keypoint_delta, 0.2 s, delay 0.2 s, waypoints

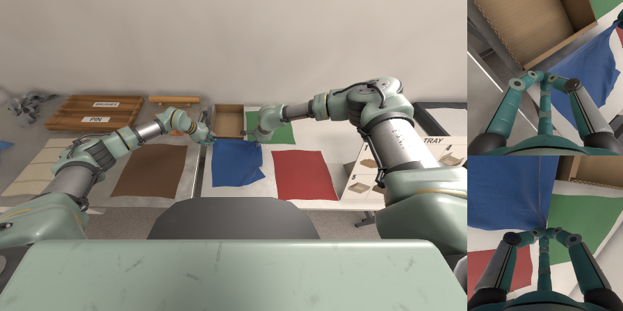R 132 625 492, 1 95 31, 43 -28 86, 1, tips 0 -9 146, 6 5 147, -8 2 147. L -104 622 492, 48 84 24, 87 -48 -7, 0, tips 0 6 148, 8 -5 149, -6 -3 149. Base. Head 0 57. Camera 1494, 0 84 54, 100 0 0

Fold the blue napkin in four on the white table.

R506444456496502497500499504t500514493i483488488m519491487 L505447457512492500485506502t500483491i478514485m522512485 B500500500
